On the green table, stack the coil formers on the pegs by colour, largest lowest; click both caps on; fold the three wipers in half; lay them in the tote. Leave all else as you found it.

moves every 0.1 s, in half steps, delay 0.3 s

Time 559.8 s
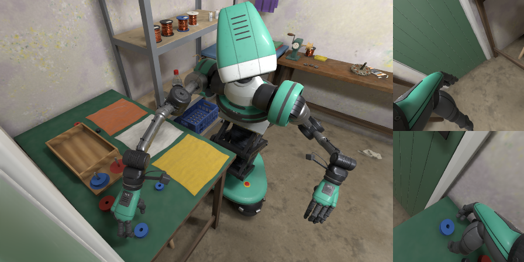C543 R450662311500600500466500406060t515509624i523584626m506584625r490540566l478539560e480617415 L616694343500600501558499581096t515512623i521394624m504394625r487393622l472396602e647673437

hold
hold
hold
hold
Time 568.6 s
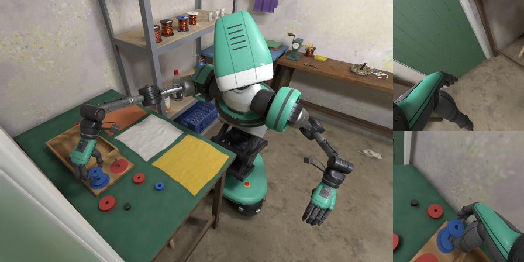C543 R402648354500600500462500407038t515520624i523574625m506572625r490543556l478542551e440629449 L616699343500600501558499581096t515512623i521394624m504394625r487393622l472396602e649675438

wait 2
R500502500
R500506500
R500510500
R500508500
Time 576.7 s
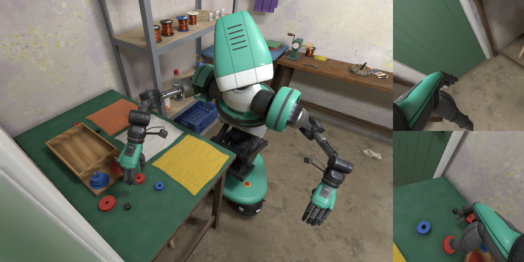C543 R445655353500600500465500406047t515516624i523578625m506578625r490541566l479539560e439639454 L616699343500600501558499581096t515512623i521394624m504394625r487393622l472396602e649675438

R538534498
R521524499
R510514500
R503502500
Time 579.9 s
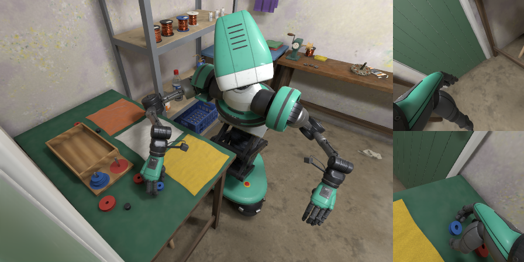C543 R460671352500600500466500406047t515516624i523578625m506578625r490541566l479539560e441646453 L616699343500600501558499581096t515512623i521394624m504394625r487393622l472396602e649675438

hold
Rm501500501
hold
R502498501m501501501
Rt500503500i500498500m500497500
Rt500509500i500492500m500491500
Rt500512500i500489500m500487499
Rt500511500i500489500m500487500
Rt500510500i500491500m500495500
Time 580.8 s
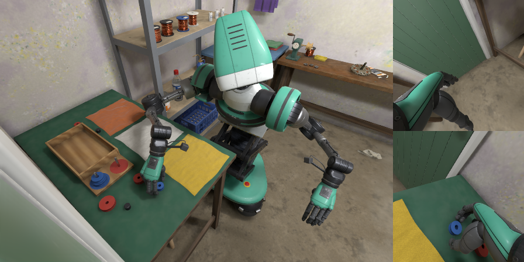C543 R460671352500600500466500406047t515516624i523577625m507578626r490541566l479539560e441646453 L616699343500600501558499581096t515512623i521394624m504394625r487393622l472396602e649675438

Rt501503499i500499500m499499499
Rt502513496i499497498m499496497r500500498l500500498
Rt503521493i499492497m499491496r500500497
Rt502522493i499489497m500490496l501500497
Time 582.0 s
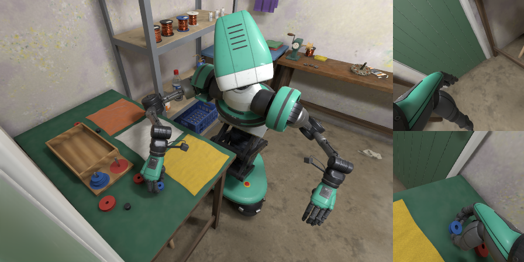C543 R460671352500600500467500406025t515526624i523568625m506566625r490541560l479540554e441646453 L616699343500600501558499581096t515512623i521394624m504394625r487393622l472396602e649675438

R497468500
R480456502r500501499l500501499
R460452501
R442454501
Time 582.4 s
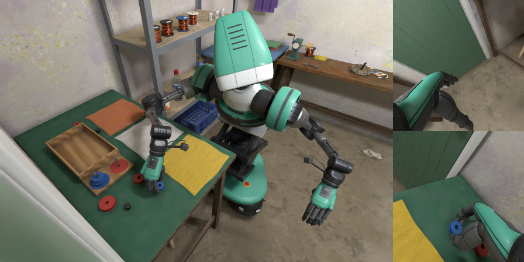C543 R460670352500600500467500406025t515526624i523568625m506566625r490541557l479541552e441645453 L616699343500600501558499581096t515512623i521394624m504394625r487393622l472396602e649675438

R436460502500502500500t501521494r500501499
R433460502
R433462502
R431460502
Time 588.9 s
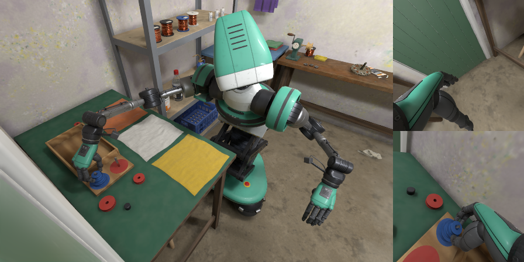C543 R399659357499600499462499408032t514523624i524571625m506568625r490543556l478542551e439636454 L616699343500600501558499581096t515512623i521394624m504394625r487393622l472396602e649675438

Rm500499500r500500503l501499505
Rm500498500r500500502
Rr500500502
Rr500500502l500500501
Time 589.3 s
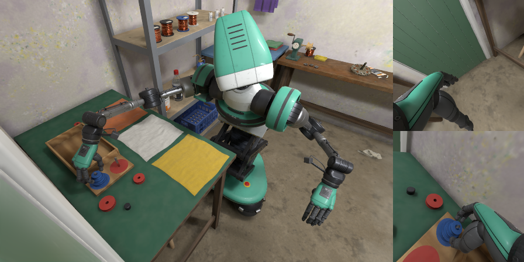C543 R399659357500600499462499408043t515518624i524575625m506578625r490540562l479540556e439636454 L616699343500600501558499581096t515512623i521394624m504394625r487393622l472396602e649675438

Rr500500502
Rr500500502l500499501
hold
R500494500
R500482500
R501468498t500496500i500504500m500504500
R508456491501502498500t500490500i500510500m500510500
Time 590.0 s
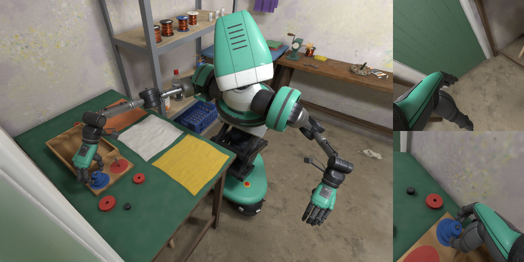C543 R399659357500600499462499408042t515518624i524575625m506576625r490540566l479539560e439636454 L616699343500600501558499581096t515512623i521394624m504394625r487393622l472396602e649675438

R517458480t500486500i500514500m500514500
R528472463500506500500
R536492450502508501500m500505500
R539504444502508501500
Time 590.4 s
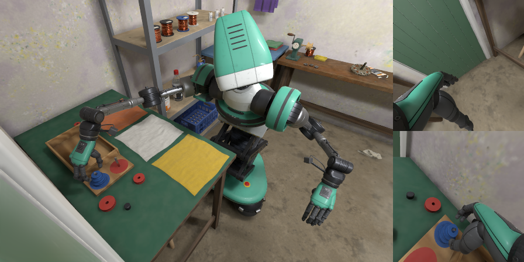C543 R400652355500600500461500408056t515512624i524582625m506583625r490540566l478539560e439633452 L616699343500600501558499581096t515512623i521394624m504394625r487393622l472396602e649675438

R537514445500506500500
R535526448500506500500
R531538453
R527548458500504500500
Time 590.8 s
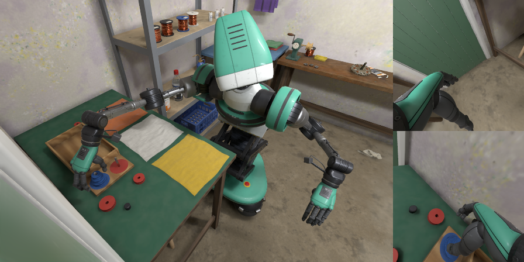C543 R407651345500600501457501410072t515504624i524590625m506590625r490540566l478539560e444630443 L616699343500600501558499581096t515512623i521394624m504394625r487393622l472396602e649675438

R522550467
R513544477
R506534489
hold
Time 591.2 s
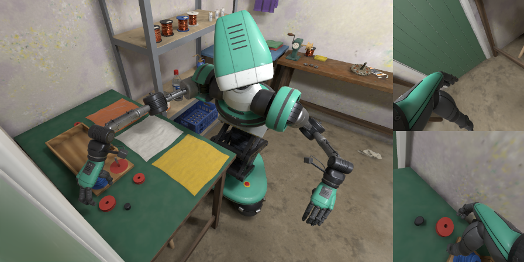C543 R413659336500600501454501411072t515504624i524590625m506590625r490540566l478539560e449631436 L616699343500600501558499581096t515512623i521394624m504394625r487393622l472396602e649675438

R500506500
R500500500
hold
hold
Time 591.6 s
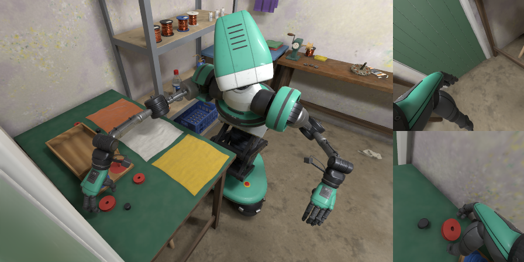C543 R414665334500600501454501411072t515504624i524590625m506590625r490540566l478539560e451634434 L616699343500600501558499581096t515512623i521394624m504394625r487393622l472396602e649675438

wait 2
R500504500
R498508499
R498510499
R500510500
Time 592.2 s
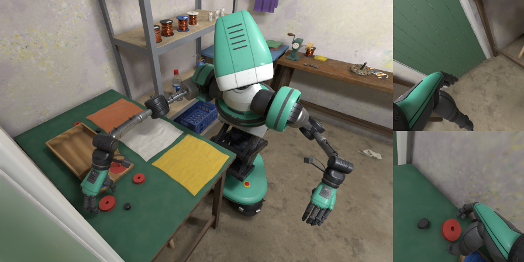C543 R414665334500600501454501411072t515504624i524590625m506590625r490540566l478539560e451634434 L616699343500600501558499581096t515512623i521394624m504394625r487393622l472396602e649675438

R502510501
R500510500
R500510500
R500510500
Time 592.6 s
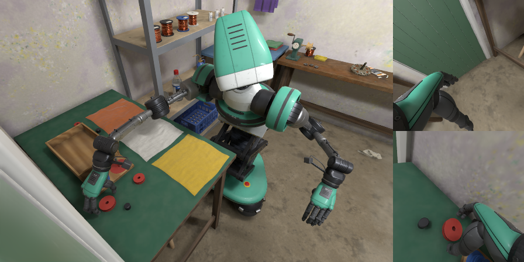C543 R414667333500600501454501411072t515504624i524590625m506590625r490540566l478539560e451635434 L616699343500600501558499581096t515512623i521394624m504394625r487393622l472396602e649675438

R500506500
R499504502
R502504501
hold
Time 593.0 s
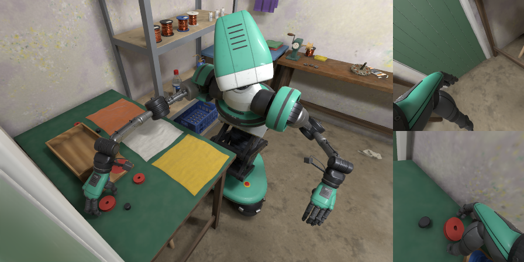C543 R414669333500600501454501411072t515504624i524590625m506590625r490540566l478539560e451636434 L616699343500600501558499581096t515512623i521394624m504394625r487393622l472396602e649675438

R500502500
R499502502
R500504500
R500504500
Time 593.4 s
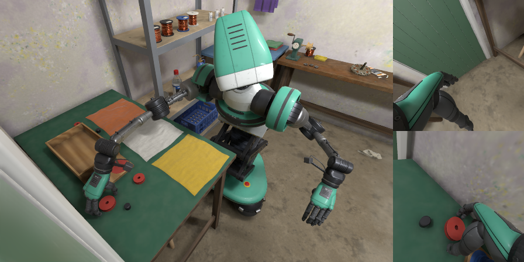C543 R414670333500600501454501411072t515504624i524590625m506590625r490540566l478539560e451637434 L616699343500600501558499581096t515512623i521394624m504394625r487393622l472396602e649675438

R500506500
R500500500
hold
hold
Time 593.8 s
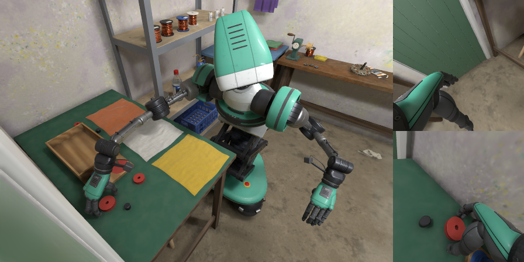C543 R414671333500600500454500411072t515504624i524590625m506590625r490540566l478539560e451637434 L616699343500600501558500581096t515512623i521394624m504394625r487393622l472396602e649675438

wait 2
Rm501501501
hold
R500498500
Rt500506500i499495500m500496500
Rt500511500i499489500m500490499
R502500501t500513500i500487500m500488499
Rt500512500i500489500m500488500
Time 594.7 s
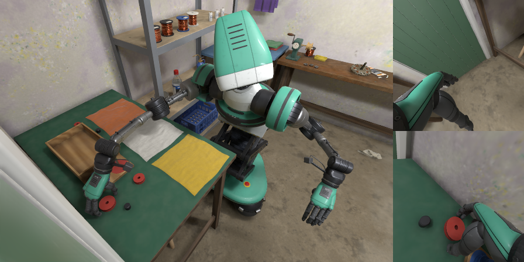C543 R414670333500600500454500411071t515504624i524590625m507590626r490540566l478539560e451637434 L616699343500600501558499581096t515512623i521394624m504394625r487393622l472396602e649675438

Rt500503500i500499500m500501500
Rt501512499i499496500m500499499r500501498l501501498
Rt502521497i499492499m500494498r500500497
Rt502521496i499489498m499491498r500500497l501500497
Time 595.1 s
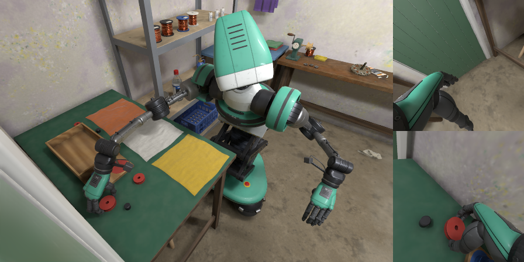C543 R414671333500600500454500411052t515513625i524580626m507579626r490540566l478539560e451637434 L616699343500600501558499581096t515512623i521394624m504394625r487393622l472396602e649675438

Rt502523496i499485498m499488498r500500497l500500497
Rr500500497
Rm500489498r500500497l500500498
Rr500500497l501501498
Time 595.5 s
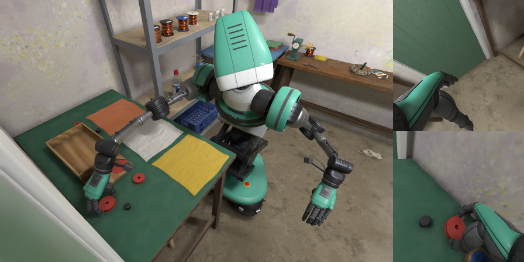C543 R414671334500600501454501411050t515515624i524581625m506580625r490540563l479539557e451637434 L616699343500600501558499581096t515512623i521394624m504394625r487393622l472396602e649675438

hold
Rr500501498l500501498
hold
R500494500
R500482500t503523495r499501499l500501498
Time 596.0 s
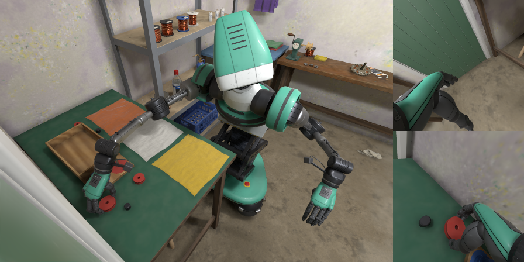C543 R414671334500600501454501411049t515515624i524580625m506579625r491540558l479541553e451637434 L616699343500600501558499581096t515512623i521394624m504394625r487393622l472396602e649675438

R502466504
R506452515
R508448528r500501499
R512448539500498500500
R516452547500496500500
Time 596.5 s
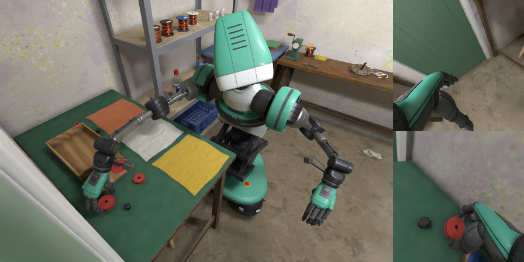C543 R414667334500600500454501411049t515515624i524580625m506579625r490541557l478542551e451636434 L616699343500600501558499581096t515512623i521394624m504394625r487393622l472396602e649675438

R517452548
R516456550500496500500
R512462551
R503474557
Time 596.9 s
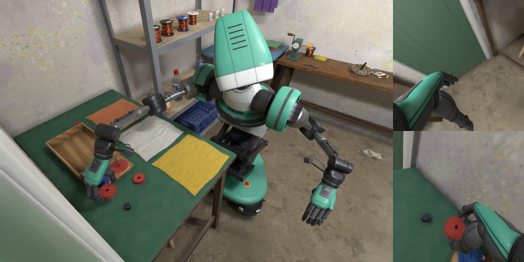C543 R416657341500600500455500411049t515515624i524580625m506578625r490542556l478542551e445635441 L616699343500600501558499581096t515512623i521394624m504394625r487393622l472396602e649675438

R492484560
R486494564501498498500e477504559
R484496567
R484494567
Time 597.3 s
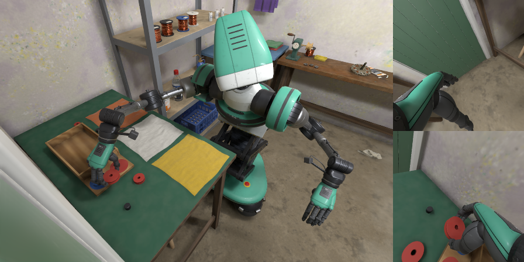C543 R418650351499600500456499410049t515515624i524580625m506578625r490542556l478542551e440636450 L616699343500600501558499581096t515512623i521394624m504394625r487393622l472396602e649675438

R484496567500498500500
R484498560
R489496548
R492496532
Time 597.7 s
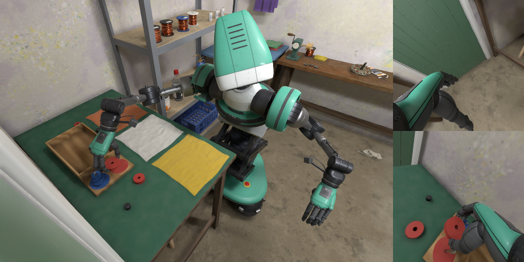C543 R415649365500600500457500410049t515515624i524580625m506578625r490542556l478542551e436637463 L616699343500600501558499581096t515512623i521394624m504394625r487393622l472396602e649675438

R497498516
hold
R500500500501500498500
hold
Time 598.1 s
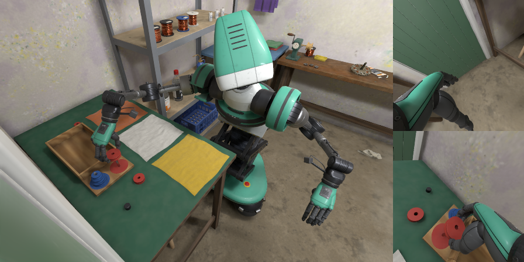C543 R413648375499600500458499409049t515515624i524580625m506578625r490542556l478542551e434638472 L616699343500600501558499581096t515512623i521394624m504394625r487393622l472396602e649675438

hold
hold
R500502503
R502506504
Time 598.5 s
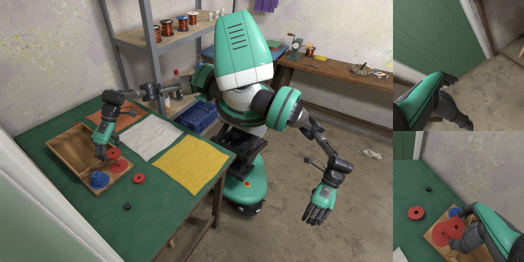C543 R413648375500600500458500409049t515515624i524580625m506578625r490542556l478542551e434638472 L616699343500600501558499581096t515512623i521394624m504394625r487393622l472396602e649675438

R502508504i498485498m501490498r500501499
R502508501
R500506500
R500506500
R499504502
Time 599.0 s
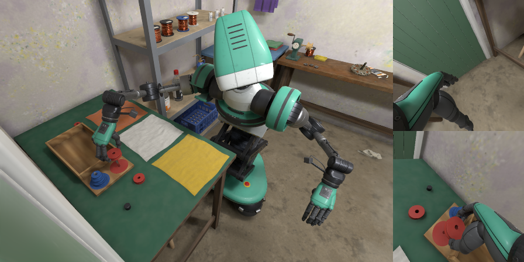C543 R413650376500600500458500409049t515515624i524580625m506579625r490543556l478542551e434639473 L616699343500600501558499581096t515512623i521394624m504394625r487393622l472396602e649675438

R500506500
R500506500
R500506500
R500506500
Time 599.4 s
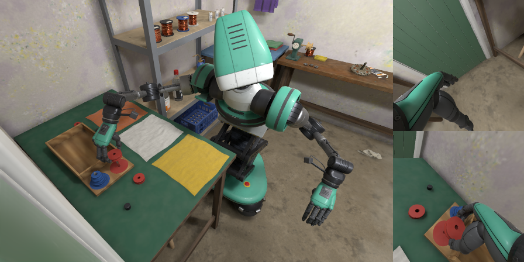C543 R413651376500600500458500409050t515515624i524580625m507579625r490543556l478542551e434639474 L616699343500600501558499581096t515512623i521394624m504394625r487393622l472396602e649675438

R502506501
R502506501
R500506500
R500506500
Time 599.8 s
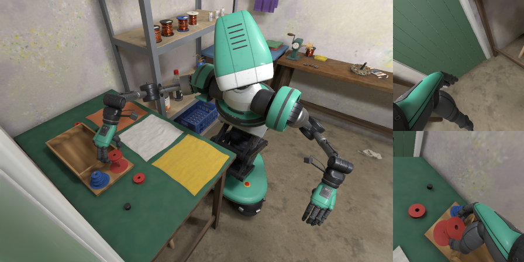C543 R413653376500600500458500409050t515515624i524580625m507579625r490543556l478542551e434640474 L616699343500600501558499581096t515512623i521394624m504394625r487393622l472396602e649675438

R500506500
R502508501
R502510501
R502510501
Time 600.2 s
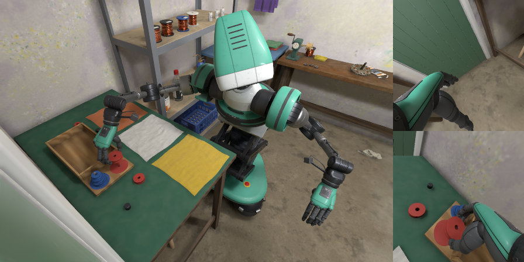C543 R413654376500600500458500409050t515515624i524580625m507579625r490543556l478542551e434640474 L616699343500600501558499581096t515512623i521394624m504394625r487393622l472396602e649675438

R502510501
R502510501
R502512501
R502512501
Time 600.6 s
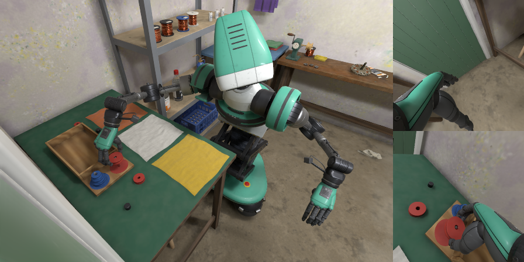C543 R413656376500600500458500409050t515515624i524580625m507579625r490543556l478542551e434641475 L616699343500600501558499581096t515512623i521394624m504394625r487393622l472396602e649675438

R500496500
hold
hold
hold
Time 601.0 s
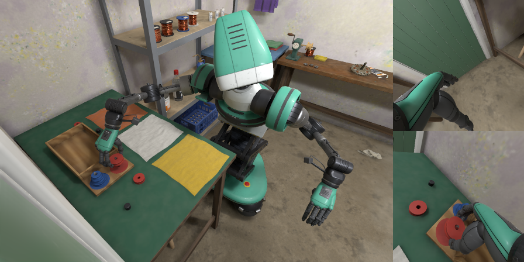C543 R413659376500600500458500409049t515515624i524580625m507579625r490543556l478542551e435642476 L616699343500600501558499581096t515512623i521394624m504394625r487393622l472396602e649675438

hold
R502498501
R502498501
R502502501
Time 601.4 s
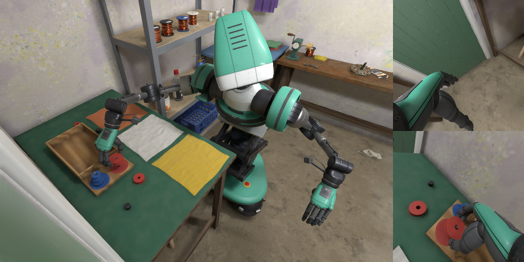C543 R413657376500600500458500409050t515515624i524580625m507579625r490543556l478542551e435642475 L616699343500600501558499581096t515512623i521394624m504394625r487393622l472396602e649675438

R502504501
R502508501
R502512501
R502512501
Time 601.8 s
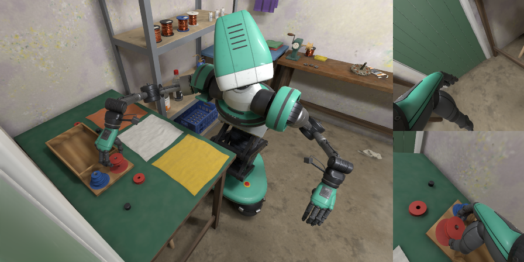C543 R413658376500600500458500409050t515515624i524580625m507579625r490543556l478542551e434642475 L616699343500600501558499581096t515512623i521394624m504394625r487393622l472396602e649675438

R502512501
R502510501
R502512501
R502512501
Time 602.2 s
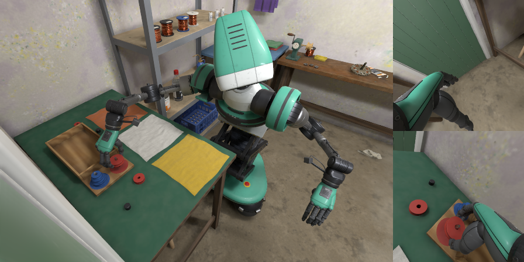C543 R413660376500600500458500409049t515515624i524580625m507579625r490543556l478542551e435643476 L616699343500600501558499581096t515512623i521394624m504394625r487393622l472396602e649675438

R502512501
R502512501
R502512501
R502512501
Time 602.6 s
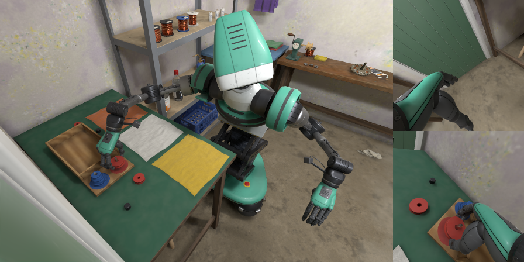C543 R413662376500600500458500409049t515515624i524580625m507579625r490543556l478542551e435644477 L616699343500600501558499581096t515512623i521394624m504394625r487393622l472396602e649675438

R502510501
R502508501t504523496i497485498
R502506501
hold
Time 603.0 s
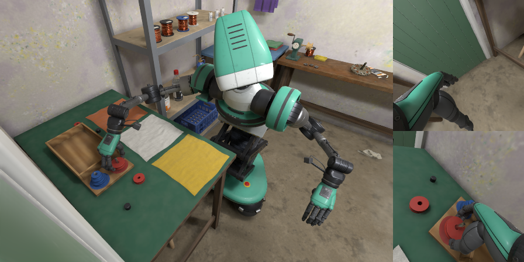C543 R413665376500600500458500409049t515515624i524580625m507579625r490543556l478542551e435644477 L616699343500600501558499581096t515512623i521394624m504394625r487393622l472396602e649675438

R503504500
R503504500
R503504500
R502502501
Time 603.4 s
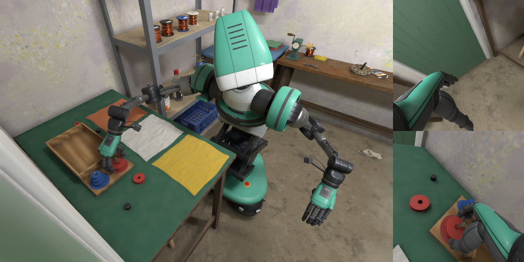C543 R413666376500600500458500409050t516515624i523580625m507579625r490543556l478542551e435645478 L616699343500600501558499581096t515512623i521394624m504394625r487393622l472396602e649675438

R502504501
Rt501523496i499485498
R500498500
R502498501
hold
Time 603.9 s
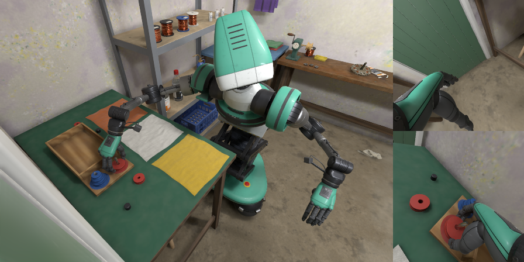C543 R413667376500600500458500409050t516515624i523580625m507579625r490543556l478542551e435645478 L616699343500600501558499581096t515512623i521394624m504394625r487393622l472396602e649675438

hold
hold
hold
R502500501t502517497i499489498m500492498
